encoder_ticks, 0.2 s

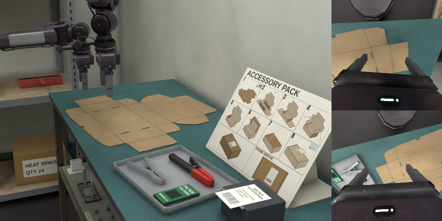R joints 91 39 -111 96 -70 -1 147, 478 -181 207, 0 0 -100, 0 100 0, 110. L joints -1 -3 4 98 -21 -97 16, 443 215 108, 0 0 -100, 0 100 0, 110. Torso joints 913. Base. Camera 268 -1602 660, 26 90 -35, 96 -27 1
3082,2487,790,3144,1251,2031,3724,110,2034,2018,2098,3168,1814,940,2230,110,913,0,0,2048

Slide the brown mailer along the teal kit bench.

3082,2485,791,3119,1283,2017,3662,70,2035,2018,2098,3166,1814,941,2230,110,913,0,0,2048
